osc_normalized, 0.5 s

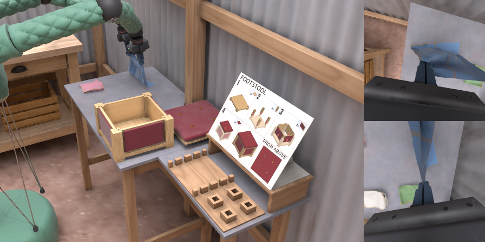R 884 -6 175, 14 0 -99, 97 18 14, 2. L 886 181 176, 15 0 -99, -1 -100 0, 2. Base. Camera 43 -1941 1103, 42 74 -53, 87 -49 1

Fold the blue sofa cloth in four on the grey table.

[-0.241, 0.004, -0.239, -0.019, -0.088, 0.087, 1.00, -0.247, 0.005, -0.249, 0.004, -0.023, 0.000, 0.99, 0.000, 0.000, 0.000]
